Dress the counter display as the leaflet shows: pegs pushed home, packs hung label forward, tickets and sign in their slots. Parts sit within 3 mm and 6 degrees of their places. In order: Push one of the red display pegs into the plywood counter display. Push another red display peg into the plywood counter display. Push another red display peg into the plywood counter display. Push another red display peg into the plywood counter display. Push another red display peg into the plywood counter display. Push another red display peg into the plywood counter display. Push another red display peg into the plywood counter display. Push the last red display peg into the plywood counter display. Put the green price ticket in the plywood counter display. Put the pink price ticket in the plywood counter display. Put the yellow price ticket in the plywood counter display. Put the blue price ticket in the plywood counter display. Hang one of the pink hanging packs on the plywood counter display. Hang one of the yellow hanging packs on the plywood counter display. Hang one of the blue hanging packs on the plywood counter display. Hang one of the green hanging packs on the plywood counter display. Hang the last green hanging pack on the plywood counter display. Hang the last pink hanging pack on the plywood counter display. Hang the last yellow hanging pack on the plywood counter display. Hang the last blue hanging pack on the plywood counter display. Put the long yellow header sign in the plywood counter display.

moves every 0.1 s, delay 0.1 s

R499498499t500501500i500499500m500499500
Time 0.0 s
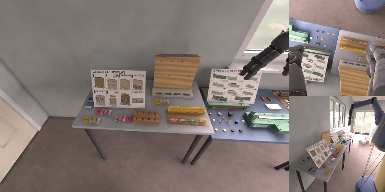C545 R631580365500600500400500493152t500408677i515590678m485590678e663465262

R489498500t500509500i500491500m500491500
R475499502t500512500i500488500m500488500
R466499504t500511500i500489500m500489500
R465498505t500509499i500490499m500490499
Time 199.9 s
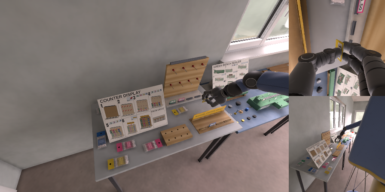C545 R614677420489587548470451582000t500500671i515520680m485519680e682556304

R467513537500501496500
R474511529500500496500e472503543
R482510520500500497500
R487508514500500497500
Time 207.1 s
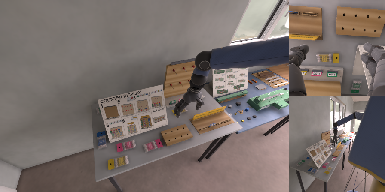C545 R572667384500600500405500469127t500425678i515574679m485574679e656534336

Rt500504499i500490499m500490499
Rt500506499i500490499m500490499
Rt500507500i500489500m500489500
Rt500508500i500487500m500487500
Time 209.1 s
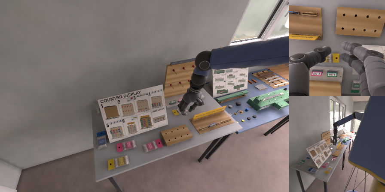C545 R572667384500600500405500469023t500474676i515519678m485520678e656534336

Rt500507498i500497499m500497499
Rt500501500i500501500m500500501
Rt500501500i500500499m500499500
Rt500502500i500498500m500498500
Rt500499501i500501501m500501500
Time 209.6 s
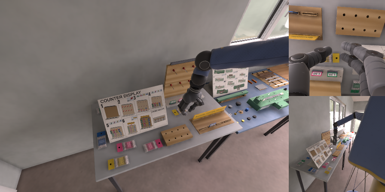C545 R572667384500600500405500469018t500478676i515518678m485519678e656534336

Rt500502499i500499500m500499499
Rt500500501i500502501m500502501
R500498499501503500500m500501500
R503495498504512501500
R509495496507520503500i500501500
R520501493509527505500
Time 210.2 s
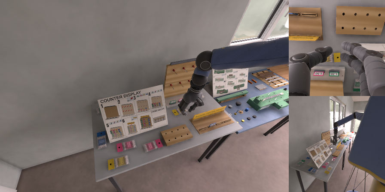C545 R573666384499600504402500480019t500478677i515520678m485520678e661536331

R531508490509530507500e541520453
R539514489509530508500e545523443
R543516489509530509500e544526437
R544516489508529510500
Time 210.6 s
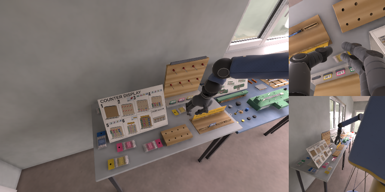C545 R587671381494598518403489523019t500478677i515520678m485520678e679545309

R543515488508529511500
R543515488508528512500
R544514489507527512500
R542514489507527514500
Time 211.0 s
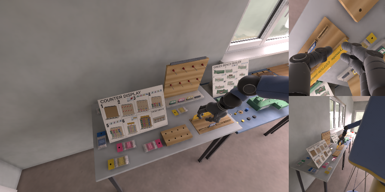C545 R606679377489594533425470559019t500478677i515520678m485520678e692556279

R540514490507528515500
R531514492507526515500
R518513495506522515500
R508511497504515511500
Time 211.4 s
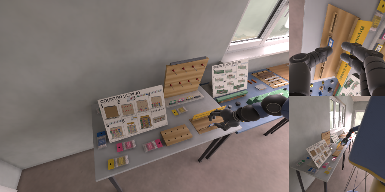C545 R621686374485587546462452579019t500478677i515520678m485520678e696560257

R502508498502507505500
R499504499
R498501499
hold
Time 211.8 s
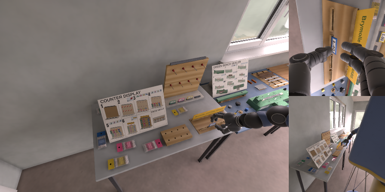C545 R623689373484585550473447581019t500478677i515520678m485520678e697561256

hold
hold
hold
hold
R498498500
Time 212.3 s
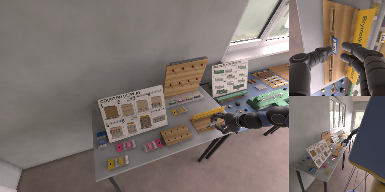C545 R623689373484585550473447581019t500478677i515520678m485520678e697561256

hold
hold
hold
Rt500508498i500503499m500504499
hold
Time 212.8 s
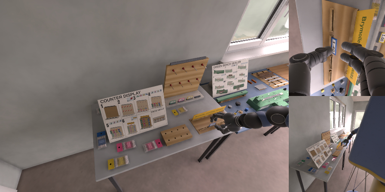C545 R623689374484585550473447581018t500479677i515520678m485520678e697561256

R499499499i500504500m500504500
Rt500507499i500505501m500506501
Rt500506499i500506501m500506501
Rt500507499m500506501
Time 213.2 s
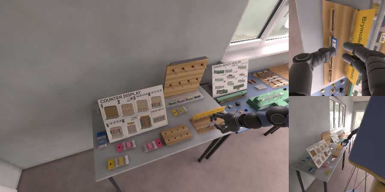C545 R623689374484585550473447581014t500489675i515526678m485526678e697561256

Rt500505499i500505500m500505500
Ri500505500m500504500
Rm500503500
hold
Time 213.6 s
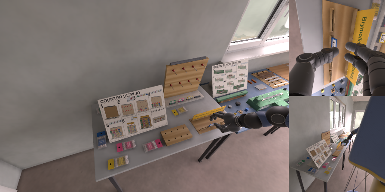C545 R623689374484585550473447581015t500494674i515532678m485532678e697561256

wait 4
R500498498
hold
hold
hold
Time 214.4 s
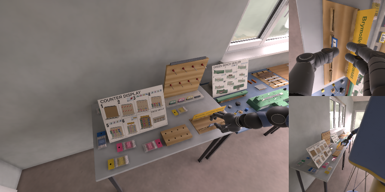C545 R623689373484585550473447581015t500494674i515532678m485532678e697561256

R499506500
R499513500
R499515500
R499512500
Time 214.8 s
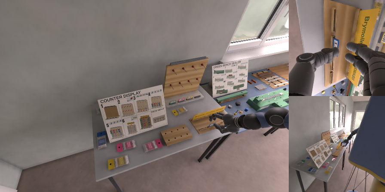C545 R623693374484585550473447581016t500494674i515532678m485532678e696561259

R499510499
R498507500e498504503
hold
R499500499
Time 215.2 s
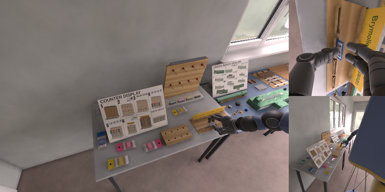C545 R623697374484585550473447581016t500494674i515532678m485532678e696562261

hold
hold
Rt500508496i500496501m500496501
Ri500497501m500497501
Ri500497501m500497501
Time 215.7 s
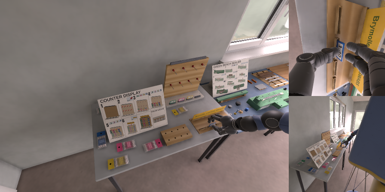C545 R623697374484585550473447581011t500497672i515531679m485531679e696562261

Ri500497501m500497501
Ri500497501m500497501
Rt500500499i500497501m500497501
Ri500496500m500496500
Ri500495500m500496500
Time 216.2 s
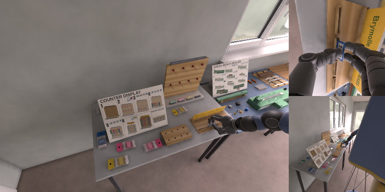C545 R623697374484585550473447581002t500502669i515527680m485527680e696562261

Ri500495500m500495500
Ri500495500m500495500
Ri500494499m500495499
Rt500500501i500494499m500494499
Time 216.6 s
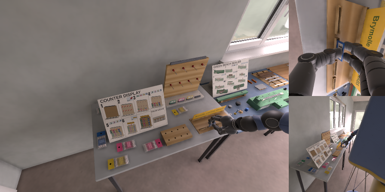C545 R623697374484585550473447581000t500501669i515522680m485522680e696562261

R499497499i500493498m500494499
R499490499t500501501
R500480501
R500468508t500503500
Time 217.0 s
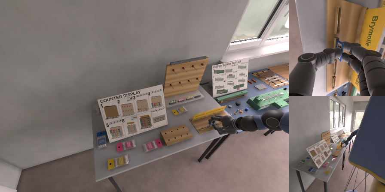C545 R623695374484585550473447581000t500500671i515519680m485520680e696561259

R501459518t500503499
R502456534
R502461547
R500475556499500498500
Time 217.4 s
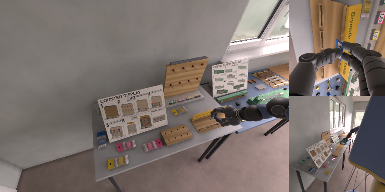C545 R624678385483585550473447580000t500501671i515520680m485520681e696560263

R499489561499500497500
R495501563499500496500e482498564
R492509562499500496500e477496568
R490512563500501495500
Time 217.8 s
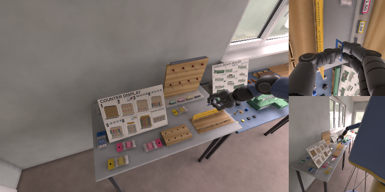C545 R623675411486586548471450581000t500501671i515520680m485520681e688558289

R489514561500501494500
R489515552500501495500
R491513543500501495500e471505548
R493512530500501496500e476504537
